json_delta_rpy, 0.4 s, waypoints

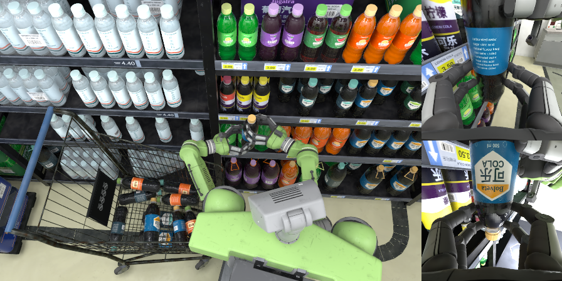R 493 194 1153, 36 93 -1, -93 36 -2, 55, tips 19 -32 146, 18 39 146, -18 25 146, -18 -20 145. L 481 213 1041, 55 -82 -18, -83 -55 -4, 55, tips 18 33 146, 18 -38 145, -18 -36 146, -18 33 146. Base. Camera -250 86 2432, 43 17 -88, 27 -96 -5

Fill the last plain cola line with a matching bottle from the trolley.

{"right": {"position": {"x": -0.6, "y": 0.0, "z": 4.0}, "rotation": {"roll": 0.2, "pitch": 0.0, "yaw": 0.1}, "grip": 0.32, "thumb": {"thumb_x": -0.3, "thumb_y": 36.1, "thumb_z": -15.1}, "index": {"index_x": 0.0, "index_y": -51.2, "index_z": -21.6}, "middle": {"middle_x": 0.0, "middle_y": -46.8, "middle_z": -27.9}, "ring": {"ring_x": 0.0, "ring_y": 42.7, "ring_z": -26.4}}, "left": {"position": {"x": -0.7, "y": 0.0, "z": 0.7}, "rotation": {"roll": -0.2, "pitch": 0.0, "yaw": 0.0}, "grip": 0.31, "thumb": {"thumb_x": -0.9, "thumb_y": 0.0, "thumb_z": 0.0}, "index": {"index_x": 0.0, "index_y": 1.0, "index_z": 0.0}, "middle": {"middle_x": 0.0, "middle_y": 1.0, "middle_z": 0.0}, "ring": {"ring_x": 0.0, "ring_y": -1.0, "ring_z": 0.0}}}
